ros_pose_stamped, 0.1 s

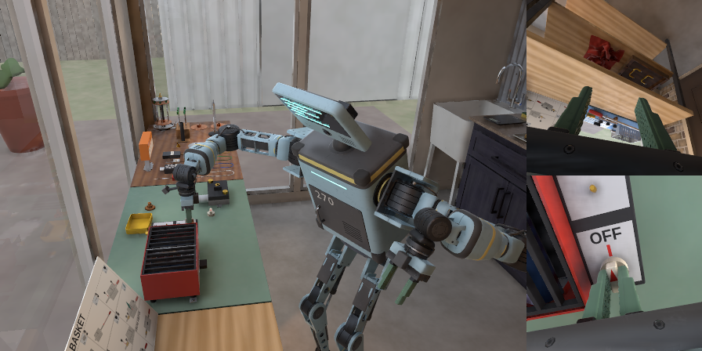R 490 -440 932, 1 0 -100, -49 -87 0, 11. L 357 431 1088, 49 -9 -87, 19 98 0, 54. Base. Camera 1123 873 1840, -55 -71 -45, -79 62 0
right_pose: {position: {x: 0.4905, y: -0.4402, z: 0.9321}, orientation: {x: -0.968, y: 0.252, z: -0.003, w: 0.000}}
right_gripper: {position: 0.0111}
left_pose: {position: {x: 0.3566, y: 0.4315, z: 1.0881}, orientation: {x: 0.090, y: 0.962, z: -0.025, w: 0.258}}
left_gripper: {position: 0.0544}
base: {forward: 0.0000, left: 0.0000, turn_left: 0.000}

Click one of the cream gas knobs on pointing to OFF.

right_pose: {position: {x: 0.4904, y: -0.4403, z: 0.9321}, orientation: {x: -0.968, y: 0.252, z: -0.003, w: 0.000}}
right_gripper: {position: 0.0257}
left_pose: {position: {x: 0.3565, y: 0.4315, z: 1.0880}, orientation: {x: 0.090, y: 0.962, z: -0.025, w: 0.258}}
base: {forward: 0.0001, left: -0.0001, turn_left: 0.000}
